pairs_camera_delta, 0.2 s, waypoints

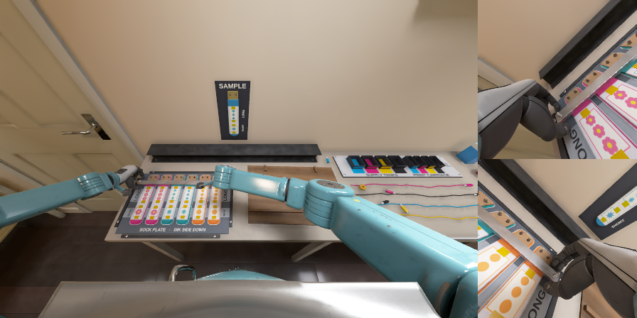R -58 101 708, 0 64 77, 1 -77 64, 34, tips 15 22 124, 24 72 126, 7 71 125. L -439 102 708, 1 55 84, -1 84 -55, 20, tips 15 -23 124, 15 -72 125, 6 -44 67. Base. Head 0 50. Camera 629, 0 -64 -77

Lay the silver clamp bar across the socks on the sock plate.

R: position x=+0 y=+0 z=+0 grip=+2 thumb thumb_x=+0 thumb_y=-1 thumb_z=+0 index index_x=+0 index_y=+1 index_z=+0 middle middle_x=+0 middle_y=+1 middle_z=+0 | L: position x=-1 y=+1 z=+0 grip=+9 thumb thumb_x=+0 thumb_y=+9 thumb_z=+1 index index_x=+0 index_y=+0 index_z=+0 middle middle_x=+0 middle_y=+0 middle_z=+6 | base forward=+0 left=+1 turn_left=+0.0 | head pan=-0.9 tilt=-1.0
